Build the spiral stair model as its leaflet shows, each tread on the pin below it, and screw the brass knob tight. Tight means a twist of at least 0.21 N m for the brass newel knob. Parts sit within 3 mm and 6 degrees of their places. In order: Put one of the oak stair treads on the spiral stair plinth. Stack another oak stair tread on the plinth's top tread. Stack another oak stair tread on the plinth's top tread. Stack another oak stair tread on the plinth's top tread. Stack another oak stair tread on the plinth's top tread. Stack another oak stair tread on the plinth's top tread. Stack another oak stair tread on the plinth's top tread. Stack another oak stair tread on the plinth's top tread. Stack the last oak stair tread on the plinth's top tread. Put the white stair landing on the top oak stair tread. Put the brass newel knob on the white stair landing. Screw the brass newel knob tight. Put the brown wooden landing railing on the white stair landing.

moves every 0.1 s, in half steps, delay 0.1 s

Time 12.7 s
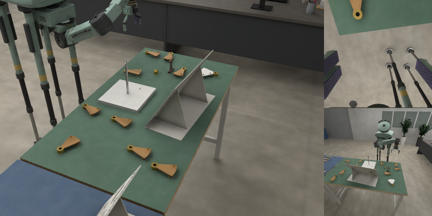C536 R450688732500600500449500414120e421652650

hold
R500494500
R500480500e500482500
R500464500e500464500
R500452500e500454500
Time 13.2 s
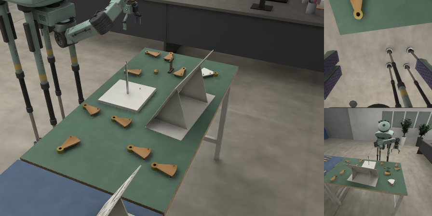C536 R450685732500600500449500414120e421650650

R500450500e499454503
R500454500e499456503
R500466500e502464499
R500482500e503474496
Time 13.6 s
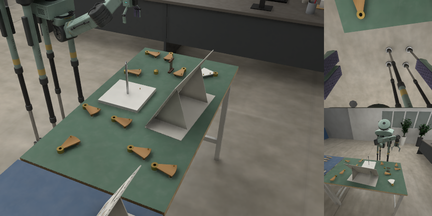C536 R450675732500600500449500414120e421641651

hold
hold
hold
hold
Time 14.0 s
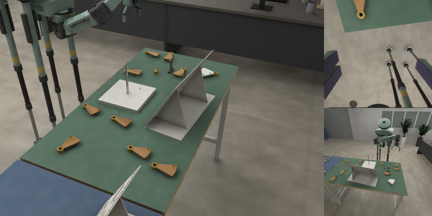C536 R450674732500600500449500414120e421637650

R505504502498508501500
R512514501495520503500
R523532502488536503500
R535552503485552505500
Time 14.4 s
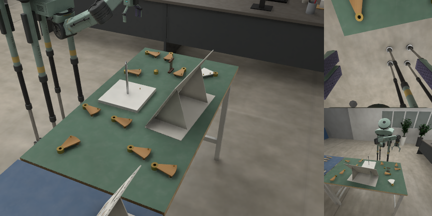C536 R452676732499600497441497420120e421637651

R546572504481568502500e536520538
R556588502476580501500e543528548
R563600501474584497500e540520556
R569604500471588492500e539520561
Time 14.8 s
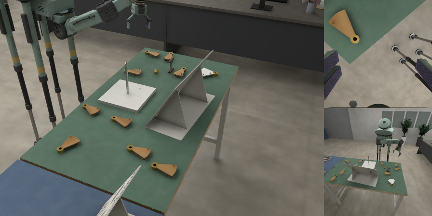C536 R462692733491598484409485461120e428639660

R569604500472586487500e540528565
R569604500473582486500e538536566
R559590498476568487500
R547576497480554487500
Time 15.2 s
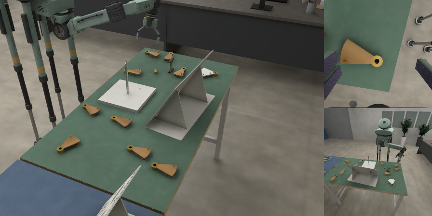C536 R477714733484594471403491524120e436645674

R530554499488534488500
R516534501494518492500
R507516501
R503506501499502498500
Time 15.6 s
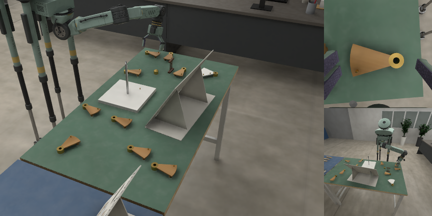C536 R482724733482593467411499546120e440651681

hold
hold
R501512502
R503526501
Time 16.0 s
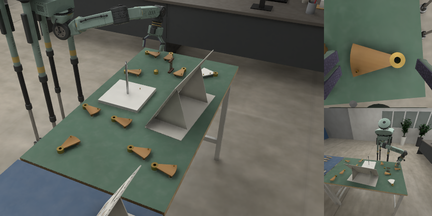C536 R483725733483593467412500547120e441651682

R501534502
R501532502500500500473
R500518500
hold
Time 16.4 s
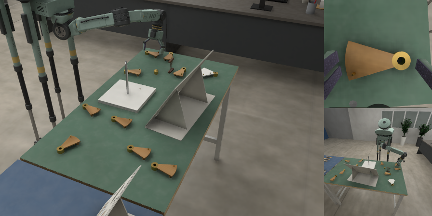C536 R483732733482593467411500547119e442655682

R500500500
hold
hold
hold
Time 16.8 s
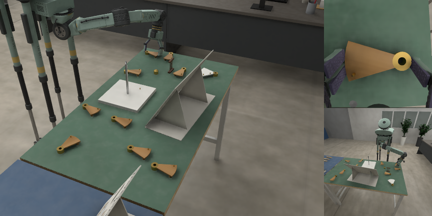C536 R483732733483593467411500547104e442655682

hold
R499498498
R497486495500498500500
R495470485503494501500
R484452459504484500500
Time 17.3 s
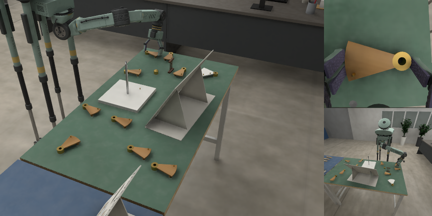C536 R483731733483593467411500546104e441654682

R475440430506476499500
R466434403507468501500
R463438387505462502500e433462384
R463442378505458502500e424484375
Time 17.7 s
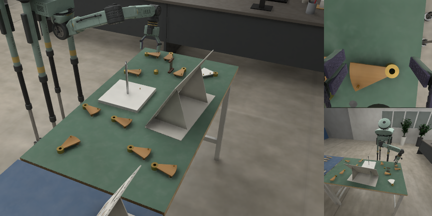C536 R478719719489594468405499530104e433645666

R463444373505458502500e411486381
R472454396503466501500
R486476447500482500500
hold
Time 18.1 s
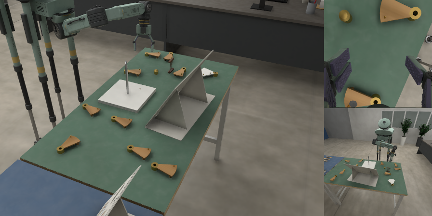C536 R471707695499596470400500502093e416640642

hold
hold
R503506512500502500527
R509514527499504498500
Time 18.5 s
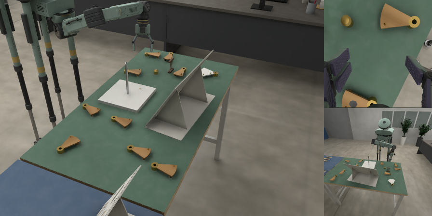C536 R470707693500595470400499499093e414640641

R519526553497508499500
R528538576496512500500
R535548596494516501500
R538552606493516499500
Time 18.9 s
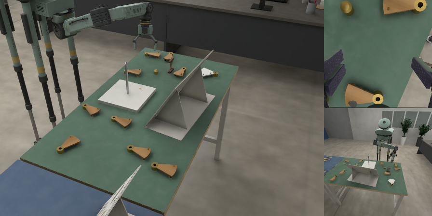C536 R473711701499595469400500504110e423643650

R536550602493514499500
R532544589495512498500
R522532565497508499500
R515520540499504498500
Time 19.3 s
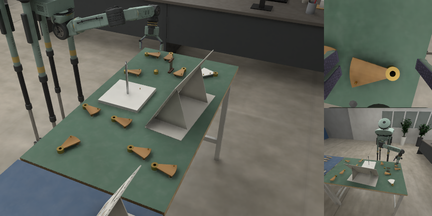C536 R481722724494593464401499516120e438650671

R508508516
R503502505
hold
R500500500500500500500
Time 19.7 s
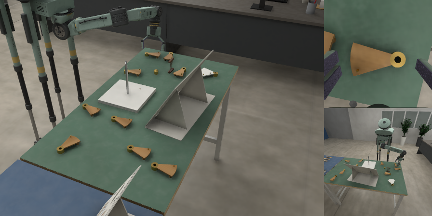C536 R483725730493593463402500518120e440653677

hold
R500502500
R500514500
R500526500
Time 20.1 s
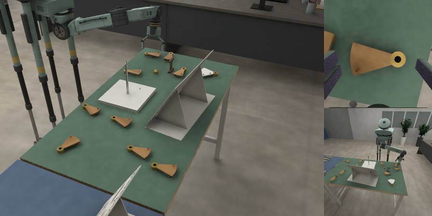C536 R483725730493593463402500518120e440653677

R500532500
R500530500500498500473
R500518500
hold
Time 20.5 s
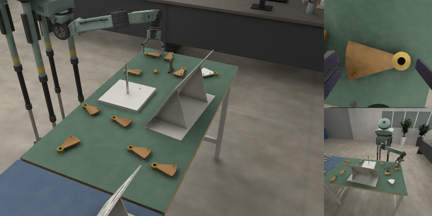C536 R483732730493593463402500517118e441656677

hold
hold
hold
R501498497
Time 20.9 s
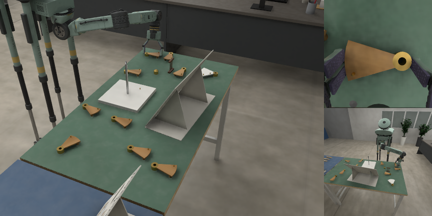C536 R483732730493593463402500517104e441656677

R499486494
R496470487500498500500
R488452461502492499500
R479438433504486498500
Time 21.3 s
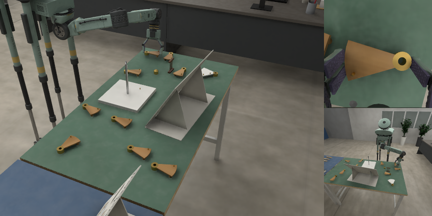C536 R483728727494593463401500516104e440654675

R473432407504480500500
R469434390504476500500
R469438380504472500500e416468385
R468440378502470499500e413498384
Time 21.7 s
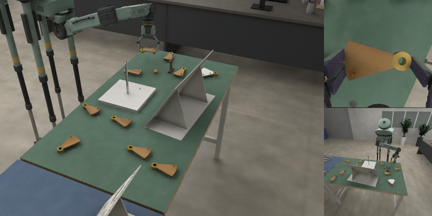C536 R477714707502594466400502500104e428644656

R469442377502470499500e407502394
R473444375500470500500e397494407
R475442374500468500500
R474442373500466500500
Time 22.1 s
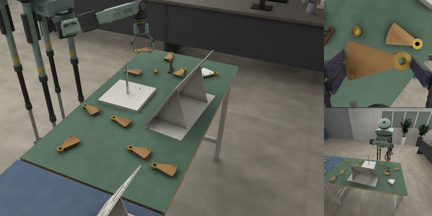C536 R471702681510595469403503477104e408642633

R477442374498466501500
R478442373496466500500
R480444376496466500500
R481444374496464500500
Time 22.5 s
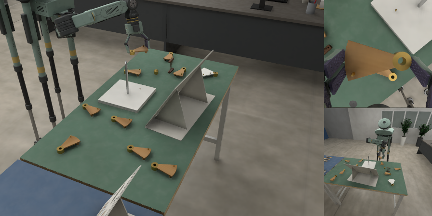C536 R466689654519594473412504453104e384643620

R482444371496462500500
R483448373494462501500
R487460386493466499500
R490474405493470499500e454506493
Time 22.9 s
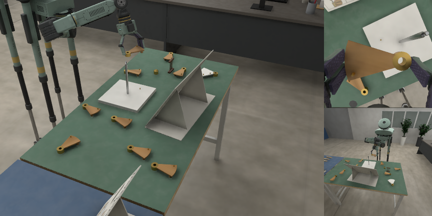C536 R462678627526594476428502430104e366647614

R492490433493480499500
R495504462496488500500
R499508485
hold
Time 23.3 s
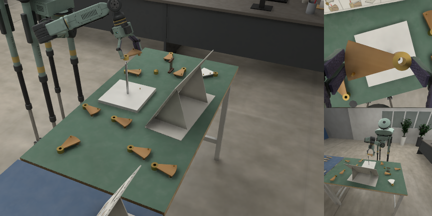C536 R461676615529593477438500421104e359649613

hold
hold
hold
R499510503
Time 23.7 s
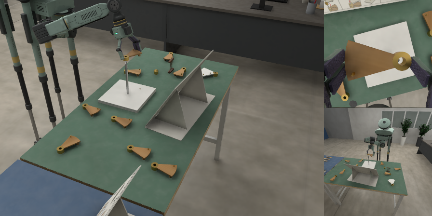C536 R461677614529593477438500421104e358649612

R497520504499498498500
R498526501
R498530501
R500538500
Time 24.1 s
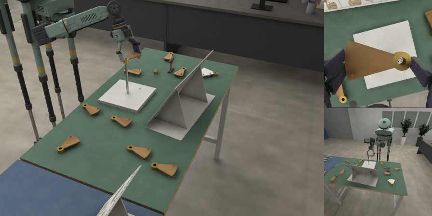C536 R460681615530592477439500421104e357651612

R500548500
R500568500
R499590498
R498602501
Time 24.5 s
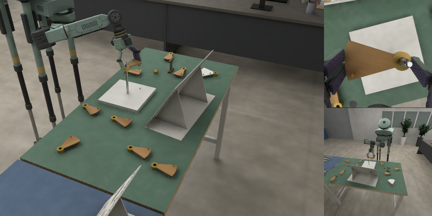C536 R460694615530592477439500421104e356656610

R498604501
R498604501
R500594500
R501574502
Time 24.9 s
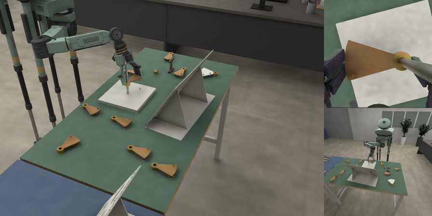C536 R460716615530592477439500421104e354667609

R500550500e496532497
R498532501
R498522501
R500510500
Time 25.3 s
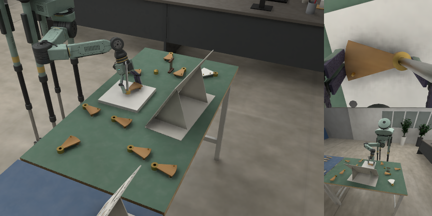C536 R460727615530592477439500421104e354674608

hold
hold
R500502500500500500516
hold
hold
